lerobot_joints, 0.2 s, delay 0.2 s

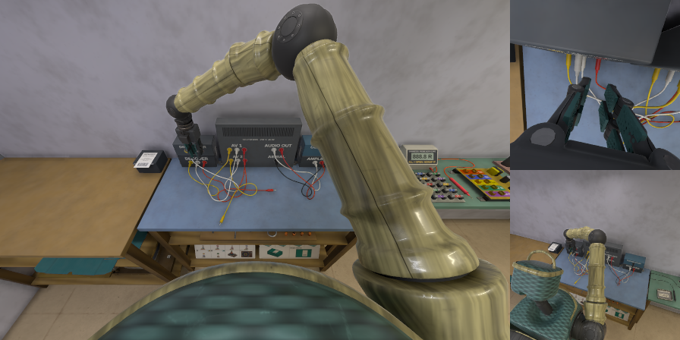R joints 120 -12 49 76 -47 -58 73, 749 277 159, 7 -1 -100, -14 -99 0, 26. Torso joints 579. Base. Head 0 46. Camera 131 1 678, 70 0 -72, 0 -100 0
{"j1.pos": 120.5, "j2.pos": -11.5, "j3.pos": 49.0, "j4.pos": 76.5, "j5.pos": -46.8, "j6.pos": -58.1, "j7.pos": 73.1, "grip.pos": 23, "t1.pos": 578.8, "forward.pos": 0.0, "left.pos": 0.0, "turn_left.pos": 0.0, "pan.pos": -0.2, "tilt.pos": 45.9}

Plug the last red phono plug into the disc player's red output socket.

{"j1.pos": 129.7, "j2.pos": -4.7, "j3.pos": 41.7, "j4.pos": 93.9, "j5.pos": -42.8, "j6.pos": -49.5, "j7.pos": 97.6, "grip.pos": 23, "t1.pos": 577.5, "forward.pos": 0.1, "left.pos": 0.0, "turn_left.pos": 0.0, "pan.pos": -0.2, "tilt.pos": 45.9}
